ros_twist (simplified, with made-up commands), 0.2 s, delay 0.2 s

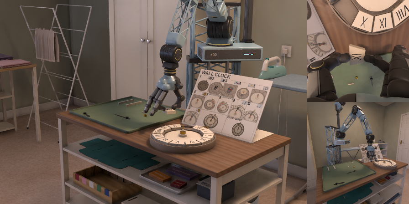R 610 -366 98, 0 -4 -100, 43 -90 4, 35, tips 0 -33 158, 30 109 170, 0 26 161, -30 106 170. Base. Camera 2711 -592 708, -96 7 -26, 7 100 0

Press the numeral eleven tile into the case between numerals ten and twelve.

twist: {linear: {x: 0.170, y: 0.130, z: -0.013}, angular: {x: 0.01, y: -0.01, z: 1.40}}
gripper: {position: 0.021}
thumb: {thumb_x: 0.000, thumb_y: 0.000, thumb_z: 0.000}
index: {index_x: 0.000, index_y: 0.000, index_z: 0.000}
middle: {middle_x: 0.000, middle_y: 0.000, middle_z: 0.000}
ring: {ring_x: 0.000, ring_y: 0.000, ring_z: 0.000}
cmd_vel: {linear: {x: 0.000, y: 0.000}, angular: {z: 0.00}}
